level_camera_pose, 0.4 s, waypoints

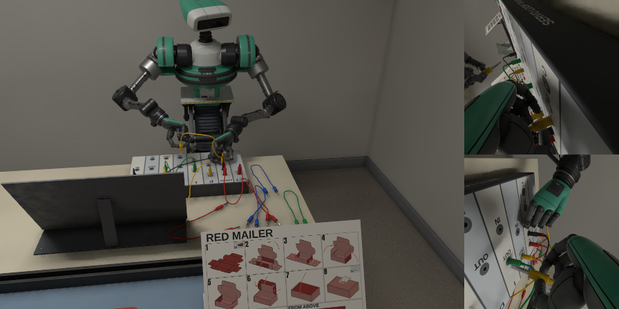R -204 771 1470, 23 66 -72, 96 -1 29, 2, tips 17 34 107, 18 56 108, 6 45 62, -10 43 56, -22 42 51. L -40 851 1492, 15 47 -87, 99 -7 13, 15, tips 17 -26 106, 17 -68 108, 7 -43 73, -10 -41 64, -22 -39 58. Base. Camera 924, 0 48 88, 100 0 0
R449693618523566428596499529002t500500500i500500500m500500500r500500500l500500500 L490713623515547413599493513015t500500500i500500500m500500500r500500500l500500500 B500500500

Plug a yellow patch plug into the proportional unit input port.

R449693618523566428596499529000t501510495i503487492 L490710629515547413599493513015m500500501r500500502l501500502
